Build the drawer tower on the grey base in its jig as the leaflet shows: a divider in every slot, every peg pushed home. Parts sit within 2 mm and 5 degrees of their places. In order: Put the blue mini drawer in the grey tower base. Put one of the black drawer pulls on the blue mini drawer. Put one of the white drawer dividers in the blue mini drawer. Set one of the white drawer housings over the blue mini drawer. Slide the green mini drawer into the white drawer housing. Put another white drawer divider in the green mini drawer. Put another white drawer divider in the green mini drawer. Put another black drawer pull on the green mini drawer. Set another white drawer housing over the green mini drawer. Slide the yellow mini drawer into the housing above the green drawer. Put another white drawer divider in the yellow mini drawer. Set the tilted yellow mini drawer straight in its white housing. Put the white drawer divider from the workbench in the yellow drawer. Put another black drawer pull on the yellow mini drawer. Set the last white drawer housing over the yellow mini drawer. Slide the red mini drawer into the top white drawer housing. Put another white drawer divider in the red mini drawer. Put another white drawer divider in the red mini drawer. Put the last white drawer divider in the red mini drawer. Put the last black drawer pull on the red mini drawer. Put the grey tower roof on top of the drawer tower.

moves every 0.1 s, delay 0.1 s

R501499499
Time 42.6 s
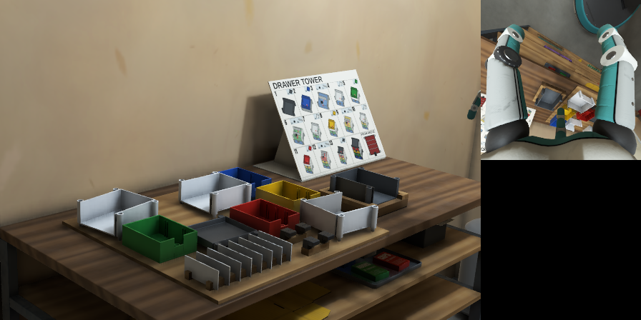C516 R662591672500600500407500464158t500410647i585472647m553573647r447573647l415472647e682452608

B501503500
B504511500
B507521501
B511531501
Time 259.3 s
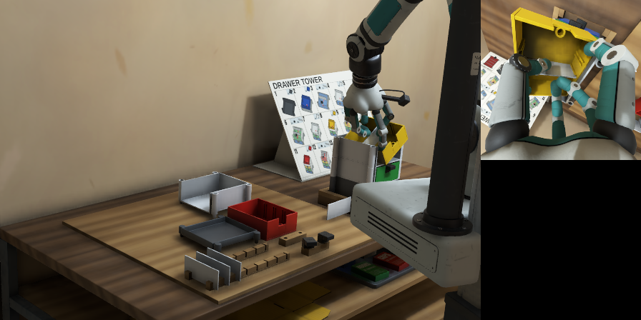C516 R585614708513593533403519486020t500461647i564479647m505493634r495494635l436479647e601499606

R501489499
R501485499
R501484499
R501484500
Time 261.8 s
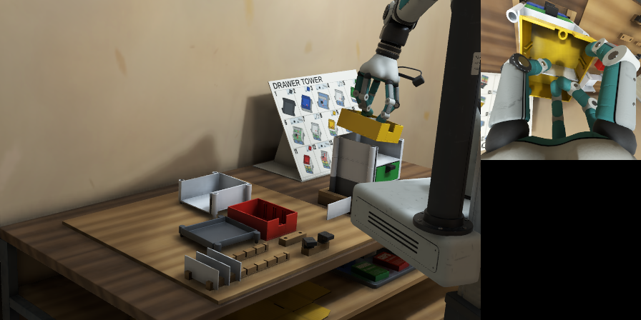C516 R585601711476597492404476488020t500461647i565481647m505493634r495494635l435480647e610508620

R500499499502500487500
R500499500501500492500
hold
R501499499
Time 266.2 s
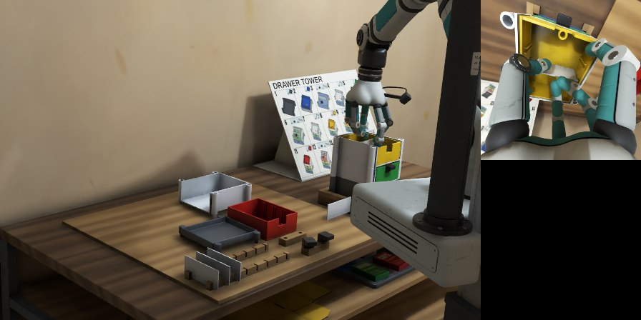C516 R584617712497600499401497487020t500461647i565481647m505493634r495494635l435480647e603511622

hold
hold
hold
hold
hold
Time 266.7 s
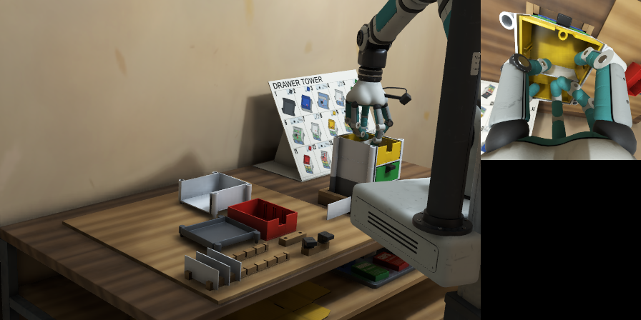C516 R584617712497600498401496487020t500462647i546484647m505493634r495494635l453484647e603511622

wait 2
R501490499t500505500i497502500m507523513r493523512l504502500
R500481498500501500500t500508500i493503500m508523513r492523512l507503500
R496476491500508500500t500510500i491504500m507519509l510503500
R491476482500516499500t500511500i490504500l511503500
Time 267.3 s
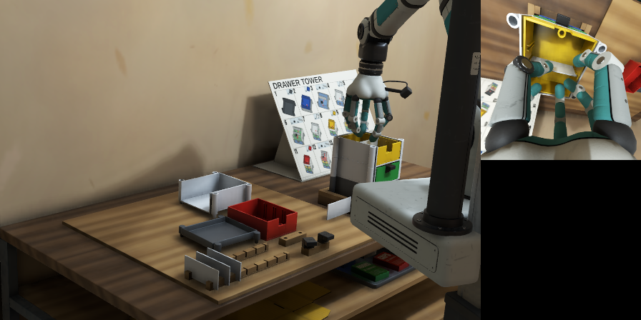C516 R584612711497600499401496489027t500468647i541486647m510512645r489512645l458486647e604509620

R487484475501523499500t500506500i489504500r499502501l511503500
R485494470500527499500t500506499i489504499m500501500r500501500l511504499
R484498468499529499500t500504500i489504500r501500500l511504500
R484500469500529499500i489504500m499500500l511504500
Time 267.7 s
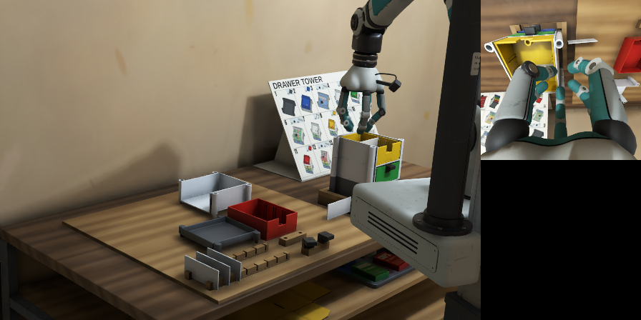C516 R577607700498600500403498526027t500477647i528491647m513516647r487516647l471490647e603502611

R484502469500529499500t500503498i497501498m497496498r503496498l504501498
R484505469499527499500t500510495i490503494m492490494r508490494l510503494
R485513471499520500500t500500501i498501500m500501500r500501500l503501500
R488521475499512500500t500497502
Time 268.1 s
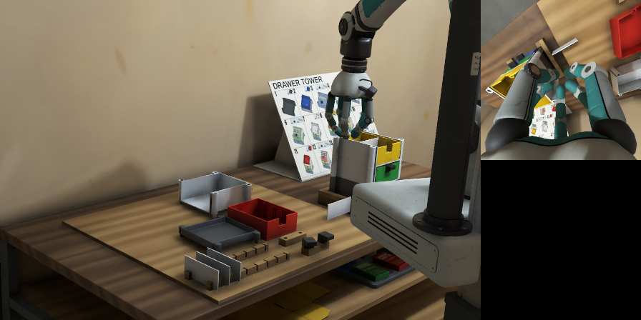C516 R570609686500600501422500563012t500485644i519494643m508511643r492511643l481494644e601497602

R493531484499505500500r496506503
R498537494500501500500
R502540500m501501501
R505539503
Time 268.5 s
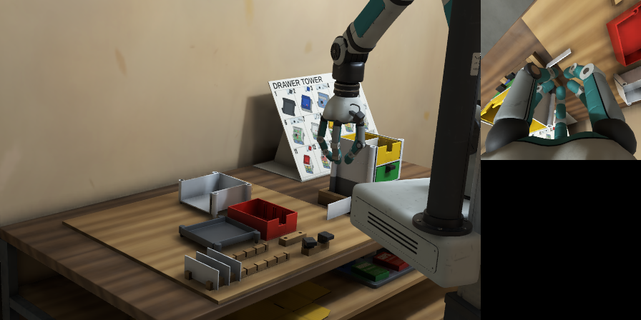C516 R567624681501600500427500569024t500480647i520494646m511516646r488516646l481494647e598499604

R506535504
R506530504
R506522503
R504513502
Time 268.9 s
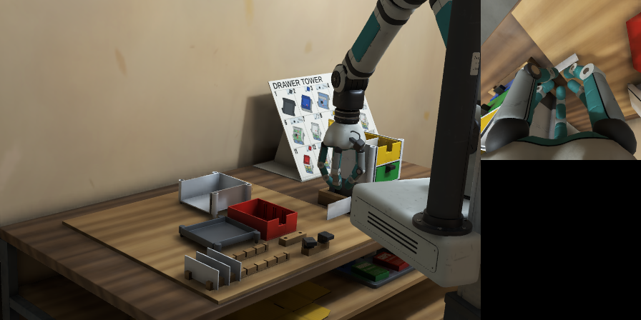C516 R569639683500600500427500569025t500480647i520494646m512517647r488516646l481494647e595505613

R502505501
hold
hold
R501499499
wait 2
R502505499
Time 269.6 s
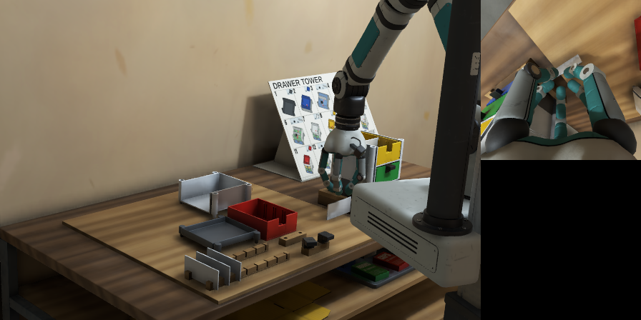C516 R569641683500600500427500569025t500480647i520494646m512517647r488516646l481494647e595507615

R502511499
R502514499
R502514499
R502512499
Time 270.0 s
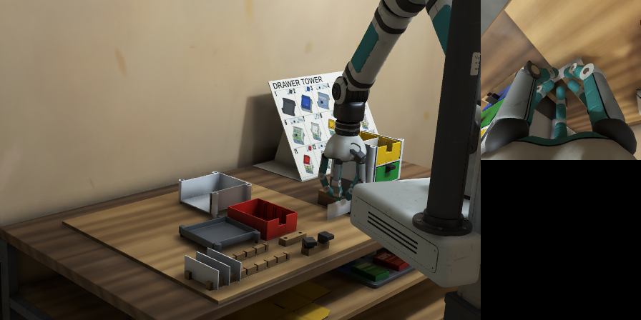C516 R570646683500600500427500569025t500480647i520494646m512517647r488516646l481494647e594509617

R501509499
R501505499
hold
hold
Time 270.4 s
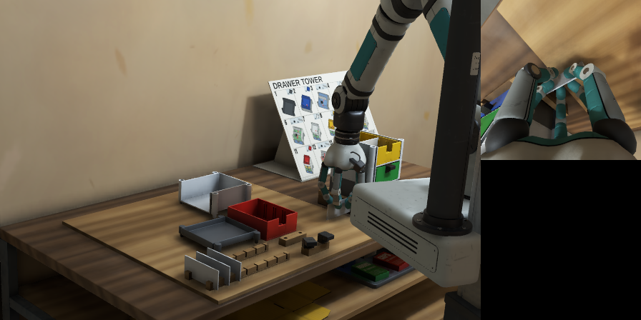C516 R570650683500600500427500569025t500480647i520494646m512517647r488516646l481494647e593511619

Ri495501500m497496500r503496500l505502500
hold
Ri495501500m497496500r503496500l505502500
Ri495502500m497496500r503496500l505501500
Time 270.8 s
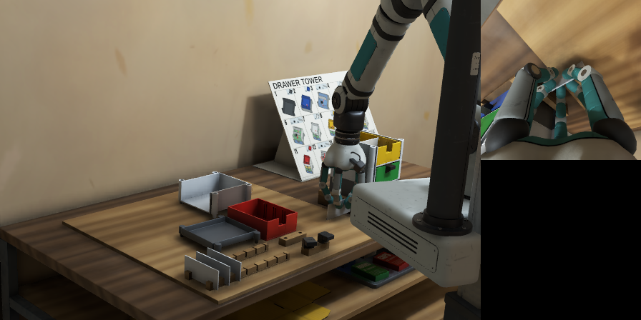C516 R570650683500600500427500569020t500480647i516495647m510514647r490513647l484495647e593511619

Rm497496500r503496500
Ri496501500m497495499r503495500l504501499
Ri495502499m497495499l505503498
Ri494503498m496494498r503495499l505504497
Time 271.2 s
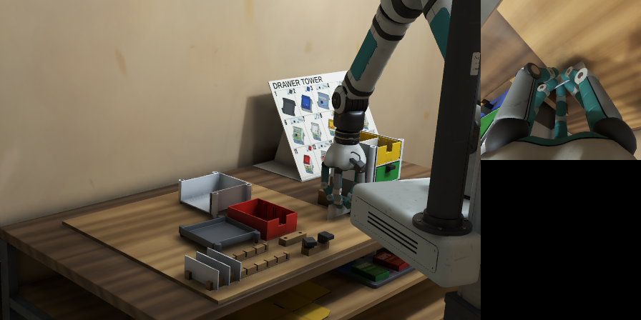C516 R570650683500600500427500569015t500480646i513495648m508511648r492511648l488495647e594511619

Ri493505497m496494497r504493497l506506496
Ri493506496l505507496
Ri495507496l505508496
hold
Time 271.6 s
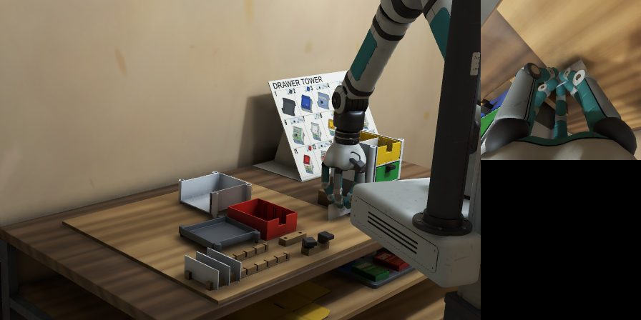C516 R570650683500600500427500569014t500480646i510495647m507510648r493510648l489495647e594511619

R501498500
R501490500
R501479500
R501468499
